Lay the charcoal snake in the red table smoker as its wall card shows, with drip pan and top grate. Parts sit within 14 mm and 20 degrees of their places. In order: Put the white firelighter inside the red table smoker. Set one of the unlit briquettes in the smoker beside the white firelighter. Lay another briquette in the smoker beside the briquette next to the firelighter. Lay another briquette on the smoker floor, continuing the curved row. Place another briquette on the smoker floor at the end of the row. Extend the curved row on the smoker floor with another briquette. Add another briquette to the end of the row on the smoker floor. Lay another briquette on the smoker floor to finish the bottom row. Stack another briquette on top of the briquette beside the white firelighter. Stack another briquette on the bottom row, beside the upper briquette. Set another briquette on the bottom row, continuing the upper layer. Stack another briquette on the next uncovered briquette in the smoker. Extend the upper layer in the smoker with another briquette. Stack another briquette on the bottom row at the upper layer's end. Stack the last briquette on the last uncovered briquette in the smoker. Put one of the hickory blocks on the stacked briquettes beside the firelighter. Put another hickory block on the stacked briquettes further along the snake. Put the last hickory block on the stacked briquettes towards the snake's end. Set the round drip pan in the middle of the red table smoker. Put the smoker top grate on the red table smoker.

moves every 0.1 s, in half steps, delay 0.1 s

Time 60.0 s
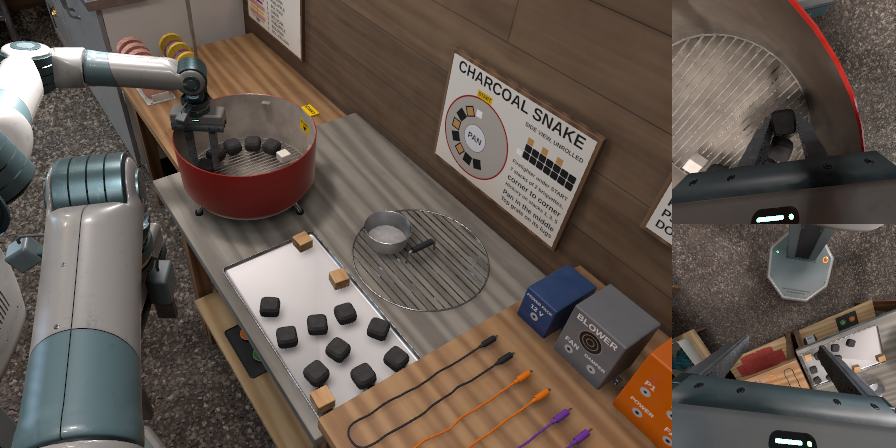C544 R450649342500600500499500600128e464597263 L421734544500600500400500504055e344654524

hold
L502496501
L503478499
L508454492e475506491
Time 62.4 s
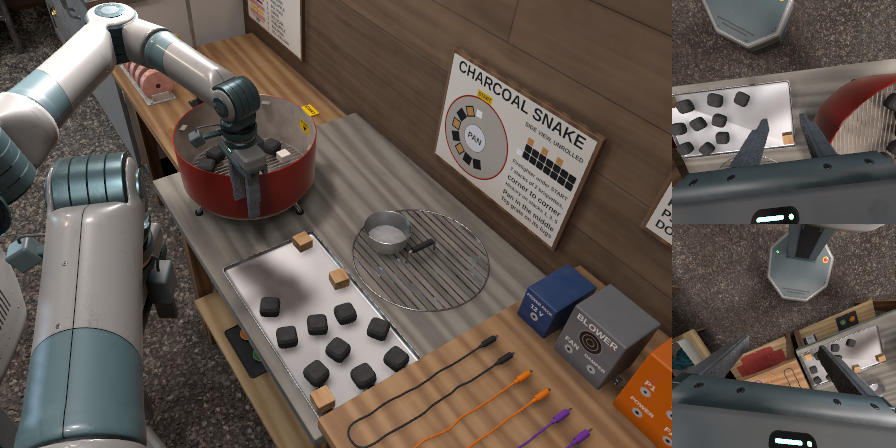C544 R450649342500600500499500600128e464597263 L459707473500600501447499585058e396634527

L537600418498550499500
L535604421498550499500
L535606421498550499500
L531606424498548499500
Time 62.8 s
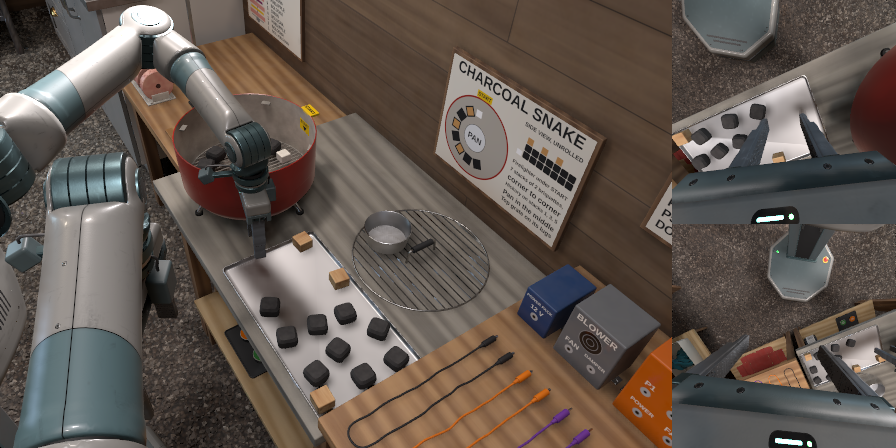C544 R450649342500600500499500600128e464597263 L466725457499600501477499597058e418635519

L530602428498542499500
L528590438498534499500e583526451
L521574452498522499500e564520460
L516550470498512499500
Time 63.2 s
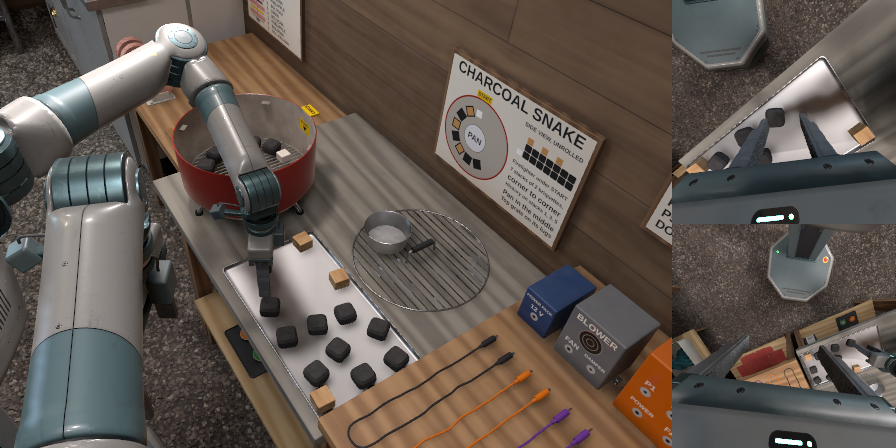C544 R450649342500600500499500600128e464597263 L470741445499600500500500600058e432641511

L508530486
L504514495
hold
hold
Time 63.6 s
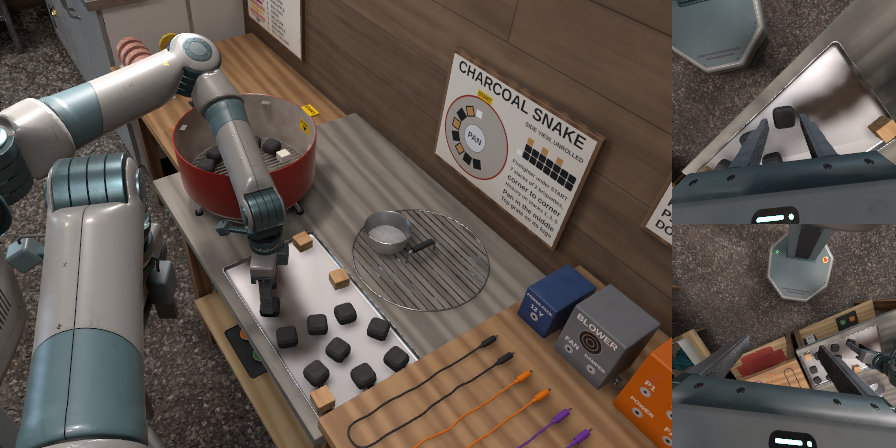C544 R450649342500600500499500600128e464596263 L471745442499600500503500600058e435642509

hold
hold
hold
hold
L504502502
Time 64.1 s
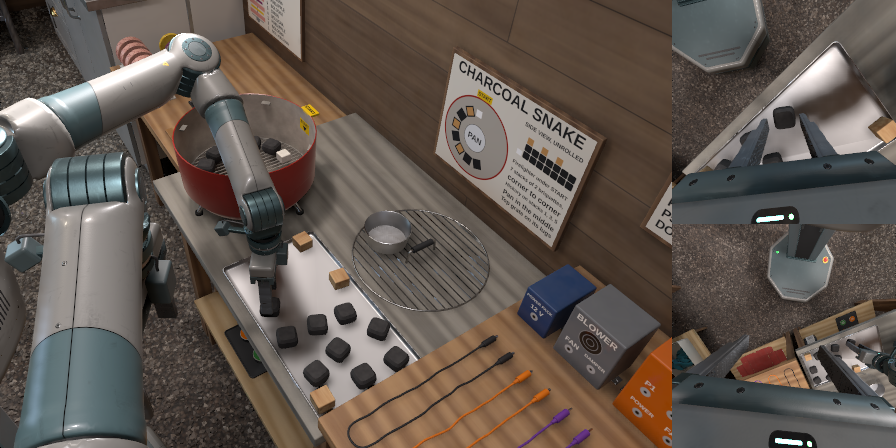C544 R450649342500600500499500600128e464597263 L471745442500600500503500600058e435642509

hold
hold
L502522501
L501540503
L501546503
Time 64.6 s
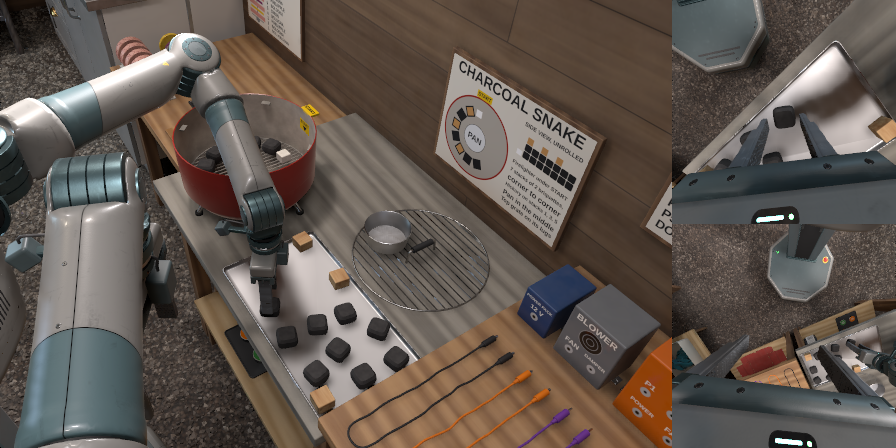C544 R450649342500600500499500600128e464597263 L471746441500600500503500600058e435643509

L503538503
L504524502
hold
hold
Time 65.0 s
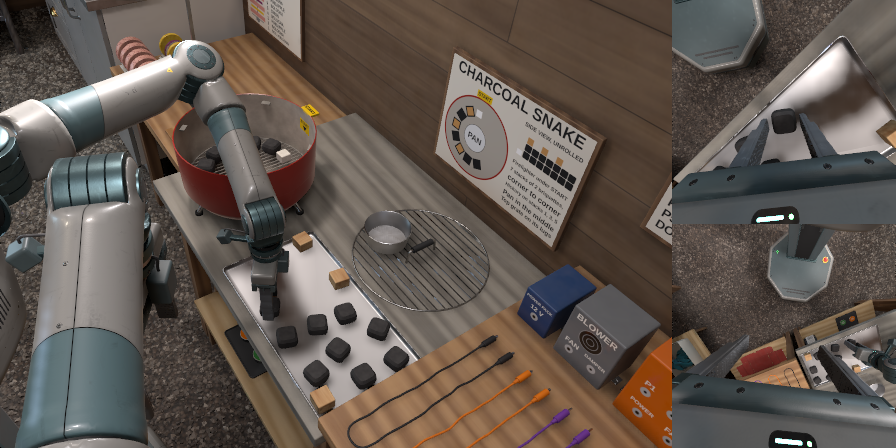C544 R450649342500600500499500600128e464597263 L471751442500600500503500600058e436646508

hold
L501504503500500500477
hold
hold
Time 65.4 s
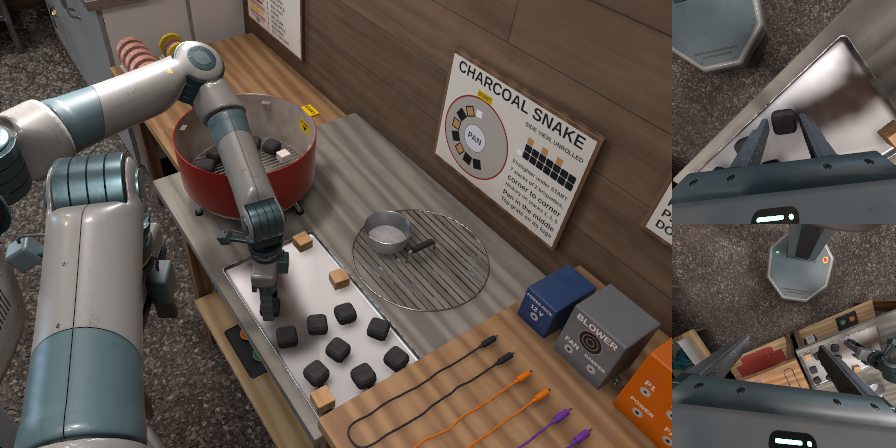C544 R450649342500600500499500600128e464597263 L471752442500600500503500600044e436646508

hold
L502502501
L501484503
L500462504
L497428512e482452516
L492402523500502500500
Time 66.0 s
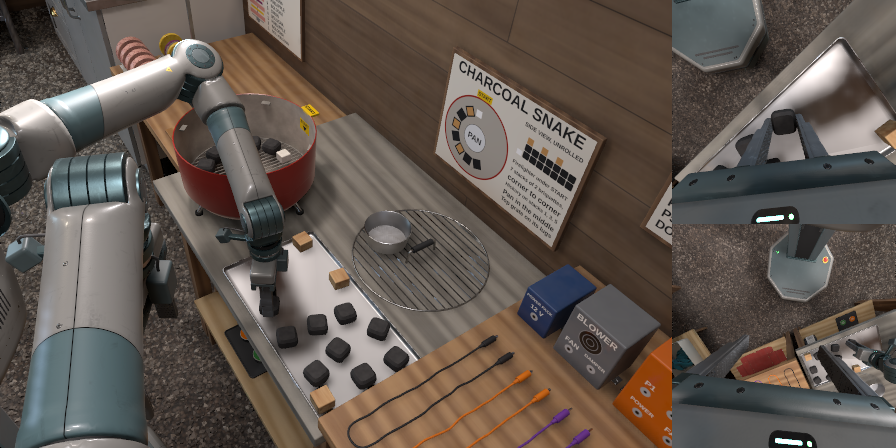C544 R450649342500600500499500600128e464597263 L471749442500600500503500600044e435644509

L481384538500504500500
L471380551499508502500
L463384564499518502500
L457392577501528503500
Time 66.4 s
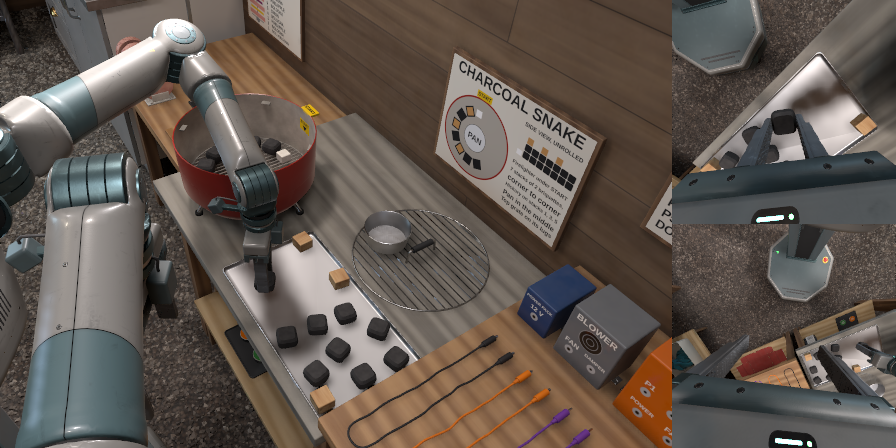C544 R450649342500600500499500600128e464597263 L468729448501600499506500600044e421634517

L450402587501536503500
L447410595501540503500
L443418599501542503500
L440426605502544501500
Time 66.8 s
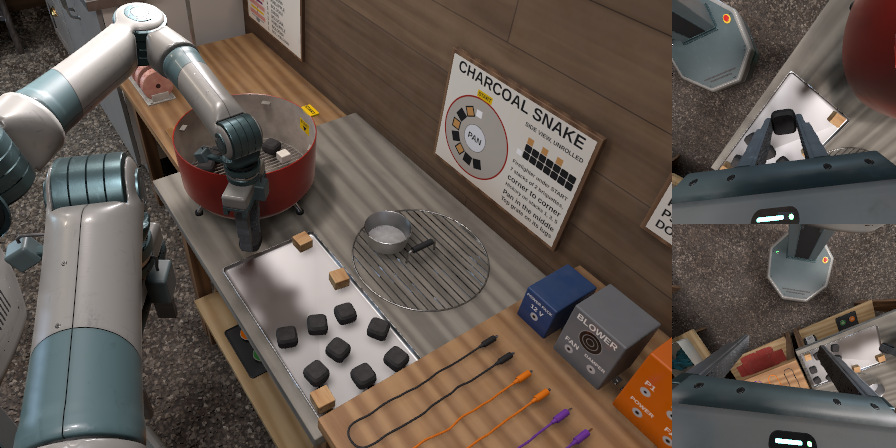C544 R450649342500600500499500600128e464597263 L459712462501600499526500597044e400633526

L438432610502544501500
L436438614502544501500
L435446618501544503500
L436452620501544503500e377550502
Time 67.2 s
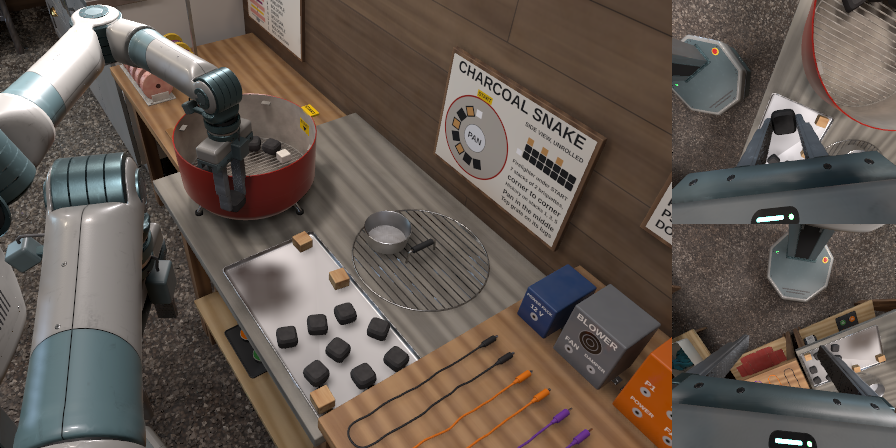C544 R450649342500600500499500600128e464597263 L449699479501600500549500587044e377639529

L434462624501544503500e386556495
L437474627501544503500e395558491
L437496627501544503500e399550486
L441516629502544501500e398524483
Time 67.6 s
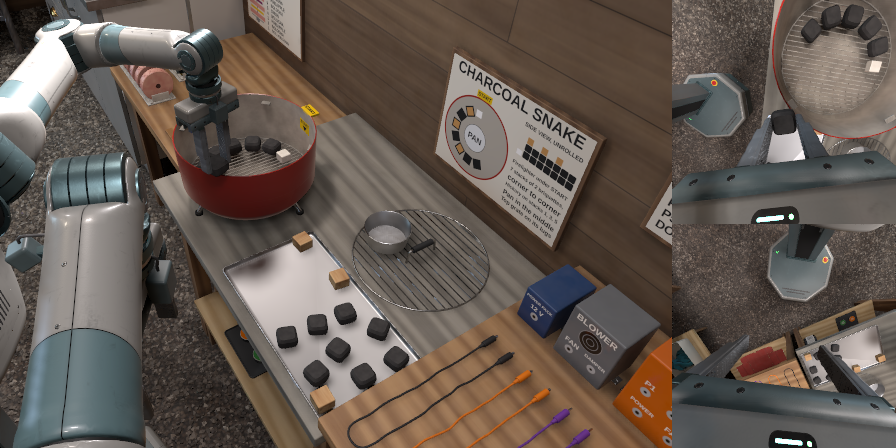C544 R450649342500600500499500600128e464597263 L439693497501600499567500575044e364645529

L447546623502544501500e399512481
L455572616502542501500
L467598599502536501500
L474618583502528501500e442518483
